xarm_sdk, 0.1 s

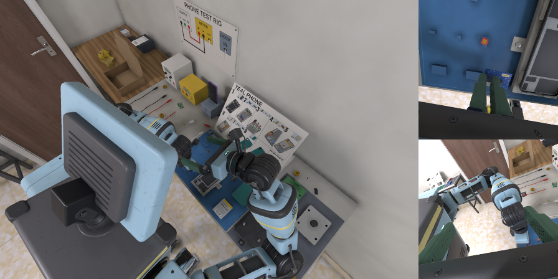R 379 -61 417, -13 93 -33, 97 4 -25, 110. L 404 78 51, 0 0 -100, -21 -98 0, 8. Base. Camera 191 -296 945, 38 37 -85, 64 -77 -5
right.set_servo_cartesian([379.0, -61.3, 417.1, -143.1, -65.3, 58.0])
right.set_gripper_position(850)
left.set_servo_cartesian([404.1, 78.2, 51.0, 179.9, 0.0, -12.0])
left.set_gripper_position(61)
base.move(0.0, 0.0, 0.0)

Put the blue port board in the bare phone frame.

right.set_servo_cartesian([379.1, -61.5, 417.0, -143.0, -65.3, 58.0])
left.set_servo_cartesian([390.0, 26.7, 51.0, 179.8, 0.5, -10.5])
left.set_gripper_position(44)
base.move(-0.1, -0.1, 0.0)
